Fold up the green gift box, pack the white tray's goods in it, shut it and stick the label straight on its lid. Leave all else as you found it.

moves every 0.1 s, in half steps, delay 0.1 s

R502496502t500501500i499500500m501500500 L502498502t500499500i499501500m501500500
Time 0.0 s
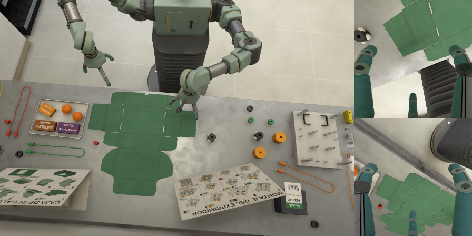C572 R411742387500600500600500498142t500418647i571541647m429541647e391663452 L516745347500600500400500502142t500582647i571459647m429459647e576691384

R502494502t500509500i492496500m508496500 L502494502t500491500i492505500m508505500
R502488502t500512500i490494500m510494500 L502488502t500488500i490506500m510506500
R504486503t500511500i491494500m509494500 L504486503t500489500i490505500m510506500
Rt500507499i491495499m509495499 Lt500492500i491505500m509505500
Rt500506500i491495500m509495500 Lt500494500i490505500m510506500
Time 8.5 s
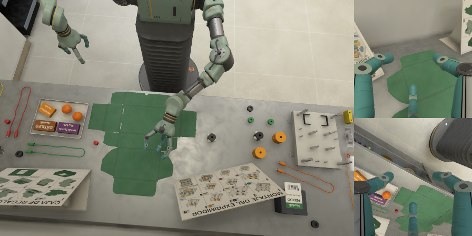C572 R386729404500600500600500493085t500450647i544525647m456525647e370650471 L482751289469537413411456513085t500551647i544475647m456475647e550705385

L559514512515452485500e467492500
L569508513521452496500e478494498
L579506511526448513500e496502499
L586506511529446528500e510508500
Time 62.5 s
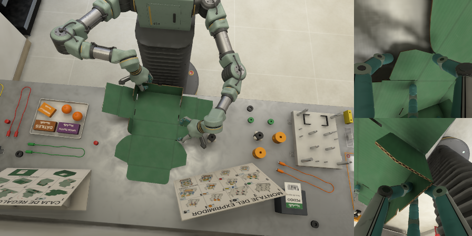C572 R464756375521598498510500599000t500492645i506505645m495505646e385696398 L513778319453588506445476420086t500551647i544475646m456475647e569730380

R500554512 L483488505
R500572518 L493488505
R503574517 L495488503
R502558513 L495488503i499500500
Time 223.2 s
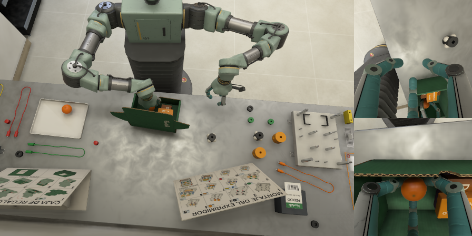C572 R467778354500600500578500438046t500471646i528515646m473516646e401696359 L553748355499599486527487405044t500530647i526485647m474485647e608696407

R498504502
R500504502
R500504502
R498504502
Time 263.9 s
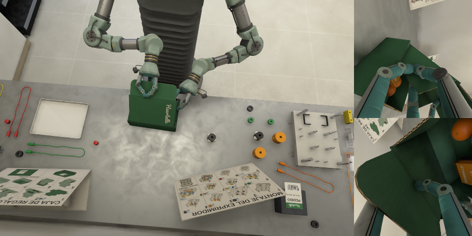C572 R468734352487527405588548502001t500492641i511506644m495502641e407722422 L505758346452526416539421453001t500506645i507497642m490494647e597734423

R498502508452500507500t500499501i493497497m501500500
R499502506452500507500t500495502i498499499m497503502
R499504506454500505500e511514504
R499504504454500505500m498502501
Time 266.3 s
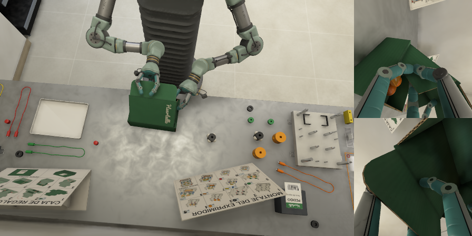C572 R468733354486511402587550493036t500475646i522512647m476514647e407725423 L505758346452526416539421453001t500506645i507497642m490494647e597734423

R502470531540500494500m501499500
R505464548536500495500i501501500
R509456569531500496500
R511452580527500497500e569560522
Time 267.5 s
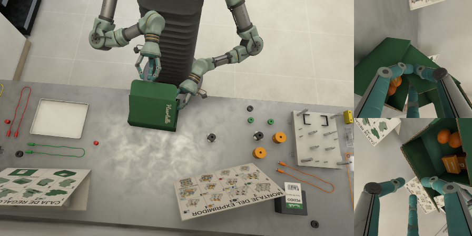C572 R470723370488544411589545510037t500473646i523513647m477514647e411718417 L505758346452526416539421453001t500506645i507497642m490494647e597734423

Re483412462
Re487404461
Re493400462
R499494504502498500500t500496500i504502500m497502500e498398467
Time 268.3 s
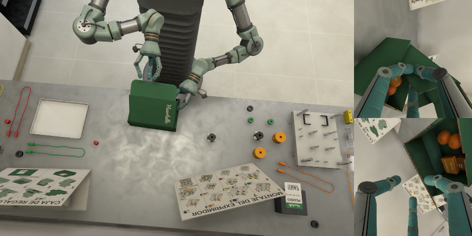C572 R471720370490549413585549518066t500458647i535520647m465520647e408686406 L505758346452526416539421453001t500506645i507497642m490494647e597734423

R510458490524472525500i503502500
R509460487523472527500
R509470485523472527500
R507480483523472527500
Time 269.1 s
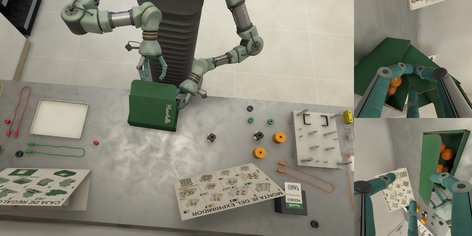C572 R474713364498572430552560560076t500454646i540523647m460523647e406674406 L505758346452526416539421453001t500506645i507497642m490494647e597734423

R505512476523472527500
R505512476523472527500
R505512476523472527500
R504512478522472525500
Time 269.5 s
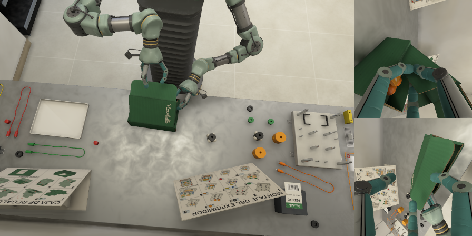C572 R475716359496581442530556577076t500454646i540523647m460523647e409675405 L505758346452526416539421453001t500506645i507497642m490494647e597734423

R503508482517478520500
R502504488511484514500
hold
R498498500
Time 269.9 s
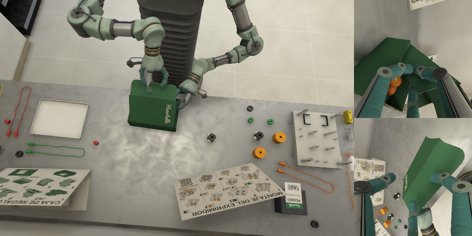C572 R476718356493586450513550585076t500454646i540523647m460523647e413675403 L505758346452526416539421453001t500506645i507497642m490494647e597734423

hold
R498498502500500500500
hold
hold
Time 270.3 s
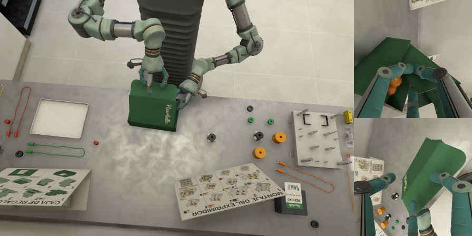C572 R476718355493587450512550586076t500454646i540523647m460523647e413675403 L505758346452526416539421453001t500506645i507497642m490494647e597734423

R501518516 L499496504502500500500t500487493i489506493m522513485
R503538527500498500500 L498496508t500480487i481510485m530517476
R502552533 L496494509502500498500t500479486i480511484m531518474
R500554529 L496494511502500498500i480511484
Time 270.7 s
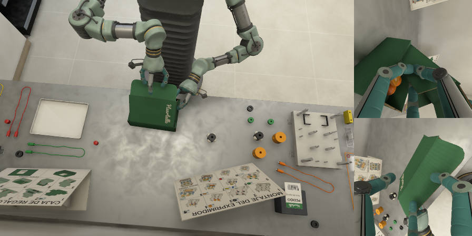C572 R476724359494587450512550586076t500454646i540523647m460523647e412678404 L505758346452527416539421452000t500506645i506498642m491494647e597733423

R500558518 L495492513504500499500
R500562508e503560507 L493492513
R498560491502500500500m499501500e505560507 L494492509502500500500
R496556481506500499500t500501500m499501500e507558507
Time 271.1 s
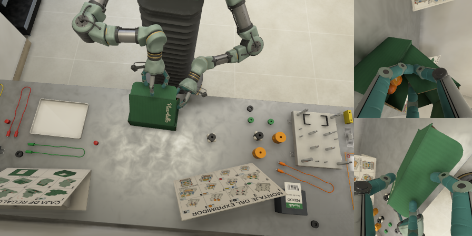C572 R477734360493587451511550586076t500454646i541523647m461522647e412687405 L505758347454530417539422451000t500506645i506498642m491494647e597733423

R495546473517500497500i499501500
R494536470525500495500t500503500i497499500m501499500
R493526472525500497500t500504500i495497500m505498500
R494518478521500498500t500508499i489493498m511494499
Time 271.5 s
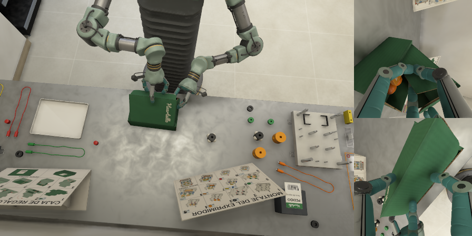C572 R476742355496593463512538592073t500456646i539523647m462522646e414692405 L505758347454530416540423450000t500506645i506498642m491494647e597734422

R496510489513500498500t500511498i485491497m515491497
Rt500498500i501501500m498501500 L495492505
Rt500495501i507503501m492503501
Rt500494501i510504502m489504502
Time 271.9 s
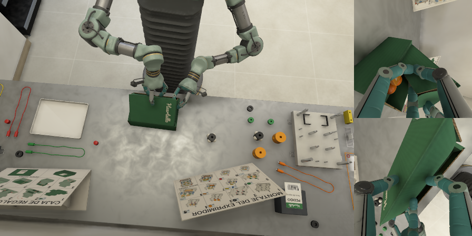C572 R476743354496595468512532594065t500458646i534521646m466521646e415692405 L505758347454530416540423450000t500506645i506498642m491494647e597734422

Ri508503501m492502501
Rt500499500m494501501
Rt500501500i503500500m496500501 Li481510485m530518475
Rm498499501 Lt500487491i486507491m523514482
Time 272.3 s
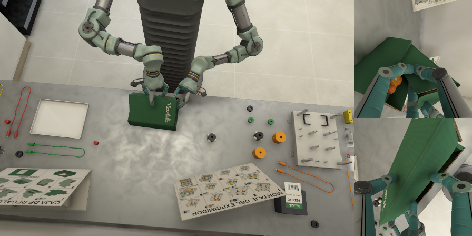C572 R476744354496595468512532594077t500456647i540524647m460525647e415692405 L505758347454530416540423450000t500506645i506498642m491494647e597734422

R498498502i501498500m499497500 Lt500500498i498500500m508506494
Ri500498500m500497500 L495492507t500509501i507495504m497499499
Ri499498500m501497500 Lt500509502i508494504m495498499
Rt500501500i499499500m500498500 Lt500507502i507494504m495497500
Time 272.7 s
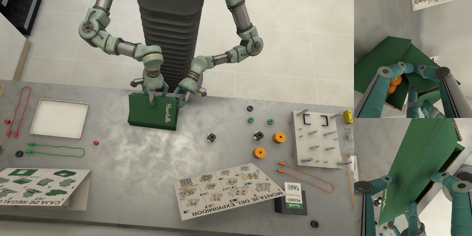C572 R476743354496595468512532594076t500456647i541523647m459523647e415692405 L504757348453529417539423450009t500513646i511495645m489493646e597734422

Rt500506499i493497499m507496499 Lt500504501i505495502m496498500
Rt500510499i488494498m512493498 Li501498501m499499500
Rt500510498i487493497m514493497 L501496506
Rt500509498i492495498m509494498 L502488531t500499500
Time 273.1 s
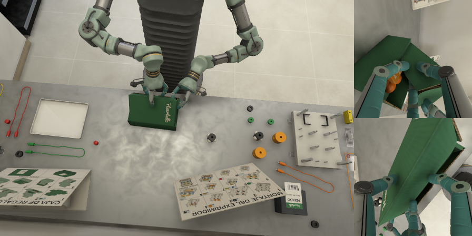C572 R476743354496595468512532594061t500460646i532519645m467520646e415692405 L504757348453529417539423450017t500517647i515491647m486491646e597733422

Rt500507499i497497500m504497500 L507478558t500504500i504498500m496498500
Rt500505500i501499501m499499501 L519472571502500498500t500513500i511494500m489494500
R499500506496500501500t500504500i502500501 L531470561509498498500t500513500i511494500m489494500
R499512514483500503500t500502500i503500501m497500501 L546472525521494496500
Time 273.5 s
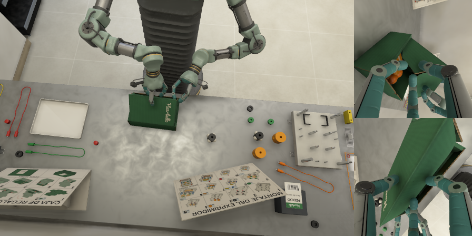C572 R476743354496594467512533594058t500461647i530519645m470520646e415692405 L508753359453531417539423449036t500527647i522487647m478487646e603733427

R500528522469498504500t500501500i504501501m496500501 L554478492532492494500
R499538528458498504500t500499500i505501501m495501501 L561480471540492492500
R498542530456498506500t500501500i503500501m497500501 L562480465543492490500
R499544528454498505500 L562478465545492490500
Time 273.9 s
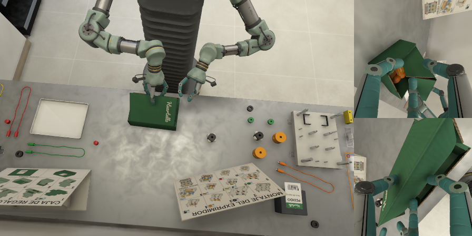C572 R476749357494585447510553584064t500459647i533520646m466521647e412700408 L519750355459551424538435435043t500530647i526485647m474485646e610721421

R499546524456498504500i502499501m499499500 L561480467545490490500
R501546525465500503500 L555482470540492492500
R501542525477500502500t500500499i504500500m498501499 L548484475534492492500
R500528522496500499500i505500500m498501500 L529488485523496496500
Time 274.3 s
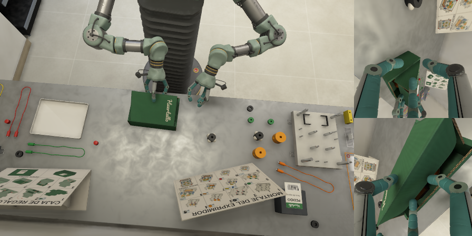C572 R476757361492571430508571570066t500458647i534521647m465520647e412711413 L530748350466571438539451422044t500530647i526485647m474485646e613707415

R498514520515500497500t500499499i507501500m496502500
R498502518525500497500t500500499i507501500
R500500518529500498500t500498499i508502500m495503500
R500500520531500498500i507501500m495502500
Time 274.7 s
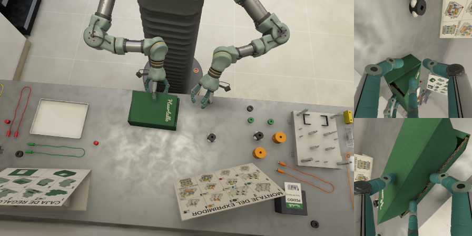C572 R477759364493579439509562578077t500452646i541523647m462522647e411710412 L532748349467574441540454420044t500530647i526485647m474485646e614705415

R500502520531500496500t500499500i503502500m496502500
R500502520533500496500t500502500i499501500
R500508520536500495500t500504500
R501510516538500495500t500506500
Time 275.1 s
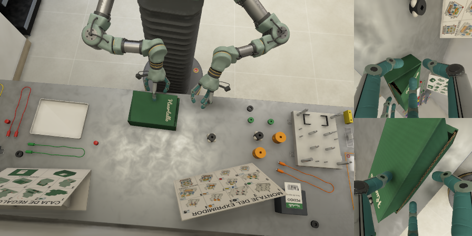C572 R477760368495590456510544589085t500447646i543525647m458524647e412706410 L532748349467574441540454420044t500530647i526485647m474485646e614705415

R499516514538500495500
R500522512529500498500t500506500 L498498502
R500526510521500498500
R500528508513500498500t500506500e511524506
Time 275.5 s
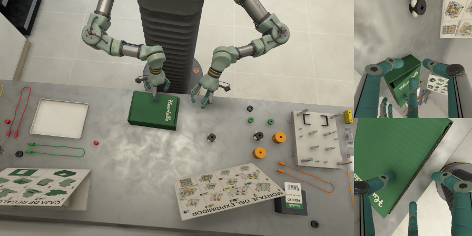C572 R477764370497597474511526596083t500450646i543524647m458524647e413705409 L532748349467574441540454420044t500530647i526485647m474485646e614705415

R499522506511500498500
R499488506
R497450504
R498432502t500500501
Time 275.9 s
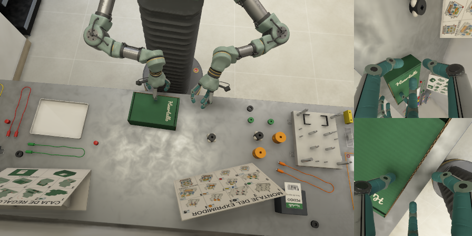C572 R477764371498598479511521597080t500455646i543524647m458524647e413705409 L532748349467574441539454420044t500530647i526485647m474485646e614705415

R498440502t500497500
R498462502t500497500
hold
Rt500499500
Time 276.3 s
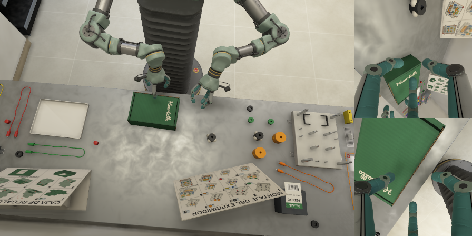C572 R477756371498598479511521597081t500452647i543524647m458524647e412699407 L532748349467574441540454420044t500530647i526485647m474485646e614705415

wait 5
L498498502
hold
hold
L497496504
hold
R497490504 L495496503498502500500t500496500i496502500m503502500
R487458502498500500500 L482490500491512492500t500495500i495503500m504502500
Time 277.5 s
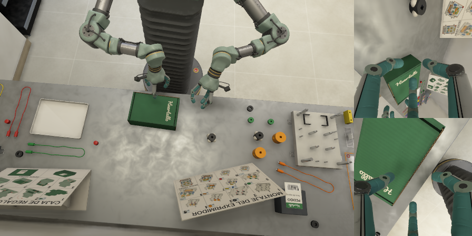C572 R477756371498598479511521597082t500452647i543524647m458524647e413699407 L531748348467574441539454420042t500529647i525485647m475485646e614705414

R474424495494502501500t500504500i496498500m504498500 L468484498482522486500t500495500m504502500
R458424477484504501500t500512500i490494500m510494500 L456478495477530481500t500495500i495503500m504502500
R443450460473506501500t500512500i490494500m510494500 L454476495475532481500t500496500m504502500
R433478446465508501500t500512500i490494500m510494500e454520526 L454476495475534481500t500499500i498501499m501501500
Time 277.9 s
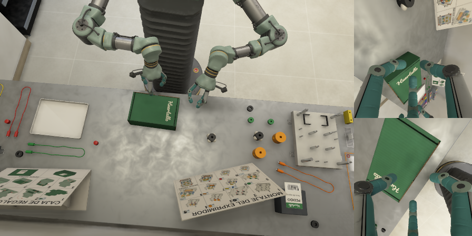C572 R471744366497595470513530595064t500461647i535520647m465520647e406691408 L525745347464570438521441422029t500522647i519489647m480488646e610706411

R426492439459510502500t500512500i489494500m510494500 L456478495477534481500t500494498i492505496m508505497
R425500434457510502500t500505500i490494500m510494500 L456478497477532481500t500498499i497502499m502501499
R426500432456510504500t500505500i495498500m505498500 L456476495475532481500t500495498i494504498m506503498
R428500433456510504500t500501500i498499500 L454478497475532481500t500502501i504498502m498499502
